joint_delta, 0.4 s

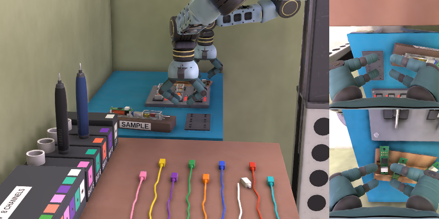R joints -33 31 -5 123 18 -86 20, 251 -302 27, 0 -9 -100, 100 1 0, 22, tips 18 -19 109, 19 19 109, -19 19 109, -19 -19 109. L joints 54 61 -99 124 -129 69 70, 301 206 74, 0 0 -100, 100 -3 0, 20, tips 18 18 109, 19 -19 109, -19 -18 109, -19 18 109. Torso joints 875. Base. Camera 222 1682 526, 8 -95 -30, -100 -9 0

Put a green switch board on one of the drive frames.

R510492479463476526503501t500500500i500500500m500500500r500501499 L500500500500500500500499t500501500i500500500m500500500r500500500
